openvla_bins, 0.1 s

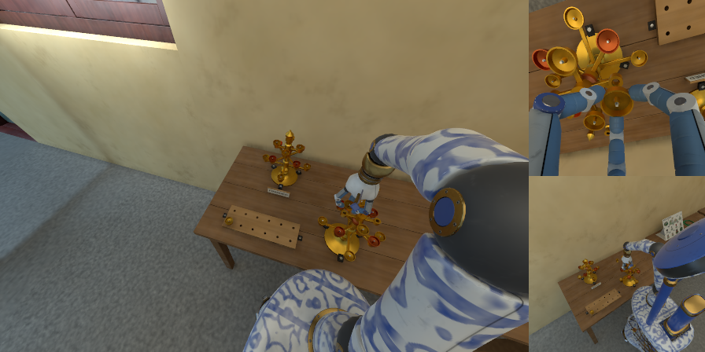R 288 97 633, 0 63 78, -46 -69 56, 32, tips 0 -23 146, 21 12 146, -21 12 146. Base. Camera 828, 0 -63 -78

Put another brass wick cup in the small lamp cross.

128 129 130 128 128 128 30 128 128 128 128 128 128 128 128 128 128 128 128
